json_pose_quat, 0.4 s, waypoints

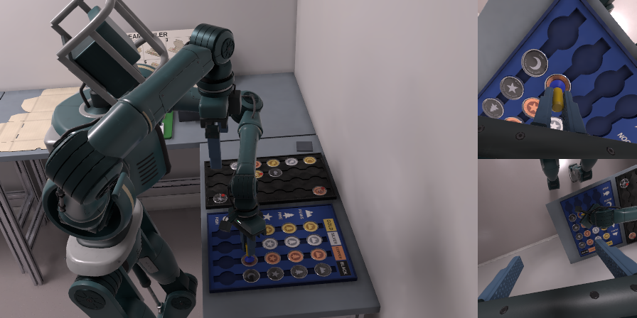R 318 -152 518, 0 0 -100, 0 100 0, 110. L 355 -6 52, 4 -13 -99, -65 75 -12, 15. Base. Camera 437 -905 1059, -9 79 -61, 100 8 -4
{"right": {"position": [0.318, -0.152, 0.518], "rotation": [0.000, 0.000, 1.000, 0.000], "gripper": 0.110}, "left": {"position": [0.355, -0.006, 0.052], "rotation": [0.004, 0.350, -0.934, 0.068], "gripper": 0.015}, "base": [0.000, 0.000, 0.000]}

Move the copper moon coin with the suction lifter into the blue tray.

{"left": {"position": [0.355, -0.002, 0.050], "rotation": [0.015, 0.347, -0.931, 0.109], "gripper": 0.000}}
